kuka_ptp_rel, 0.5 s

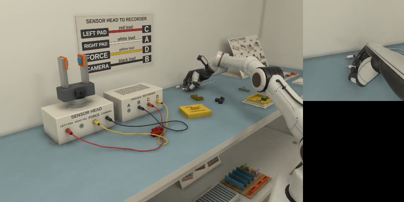R joints 45 59 36 20 57 -19, 784 -508 1, 38 39 -84, 70 -71 -1, 0, tips 25 51 154, 26 79 155, 9 63 89, -14 60 80, -31 60 72. Torso joints 356. Base. Camera 140 865 488, 51 -79 -35, -84 -54 -1

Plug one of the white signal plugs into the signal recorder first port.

PTP_REL {A1 0.50, A2 -15.88, A3 18.70, A4 1.24, A5 -4.10, A6 1.27}
SET_thumb({thumb_x -0.6, thumb_y -2.5, thumb_z 1.9})
SET_index({index_x -0.5, index_y 2.1, index_z 1.5})
SET_middle({middle_x 0.0, middle_y -0.3, middle_z 1.2})
